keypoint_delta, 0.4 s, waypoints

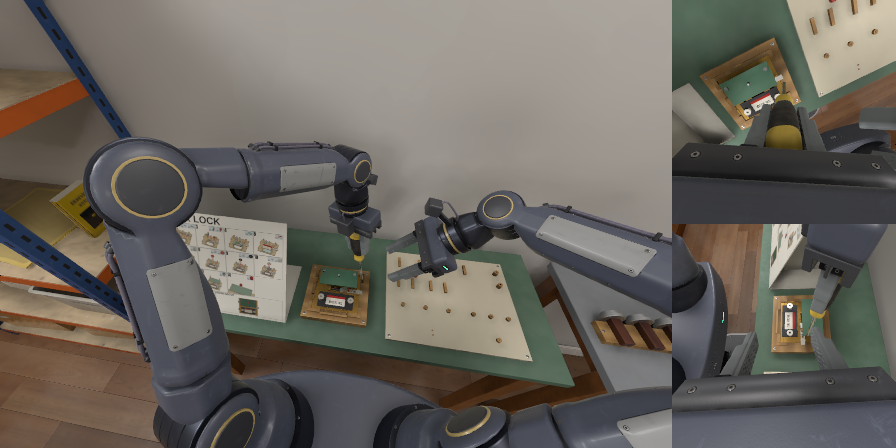R 125 461 305, -71 71 5, 7 0 100, 62. L 54 496 374, 14 98 -11, 78 -18 -60, 29. Base. Camera 1590, 0 74 67, 100 0 0

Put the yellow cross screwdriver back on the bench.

R475510509498500502502500502 L445543466572460513616464463 B500500501
